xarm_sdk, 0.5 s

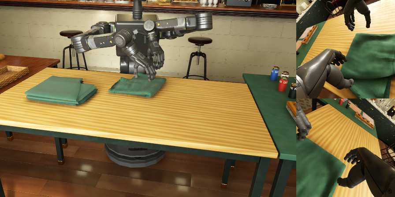R 578 9 884, -11 -1 -99, 34 94 -4, 60, tips 15 9 124, 21 84 125, 4 85 125, -13 85 122, -27 86 109. L 390 68 886, -3 -12 -99, -91 -40 7, 60, tips 15 -9 124, 21 -84 125, 4 -84 125, -13 -85 122, -27 -87 109. Base. Camera 1815 -90 1339, -90 9 -42, 9 100 2
right.set_servo_cartesian([577.5, 8.5, 884.2, -177.5, -5.6, 159.9])
right.set_gripper_position(535)
right.move_thumb(15.1, 9.0, 124.0)
right.move_index(21.1, 84.3, 125.4)
right.move_middle(4.1, 84.5, 124.9)
right.move_ring(-12.5, 84.9, 121.7)
right.move_little(-27.1, 86.4, 109.2)
left.set_servo_cartesian([390.5, 67.8, 886.0, 175.8, -5.6, -65.6])
left.set_gripper_position(529)
left.move_thumb(14.9, -9.2, 124.2)
left.move_index(20.6, -84.0, 125.2)
left.move_middle(3.8, -84.1, 124.9)
left.move_ring(-12.6, -84.7, 121.7)
left.move_little(-27.3, -87.1, 109.4)
base.move(0.0, 0.0, 0.0)

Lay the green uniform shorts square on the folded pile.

right.set_servo_cartesian([583.3, 32.1, 869.5, -175.9, -6.3, 159.7])
right.move_thumb(15.2, 9.1, 124.1)
right.move_index(21.1, 84.8, 125.3)
right.move_middle(4.2, 84.7, 124.9)
right.move_ring(-12.5, 85.1, 121.7)
right.move_little(-26.9, 86.4, 109.2)
left.set_servo_cartesian([402.4, 98.9, 872.0, 174.9, -6.4, -49.1])
left.move_thumb(15.0, -9.3, 124.2)
left.move_index(20.6, -84.2, 125.2)
left.move_middle(3.9, -84.2, 124.9)
left.move_ring(-12.6, -84.8, 121.7)
left.move_little(-27.2, -87.1, 109.4)
base.move(0.0, 0.1, 0.0)
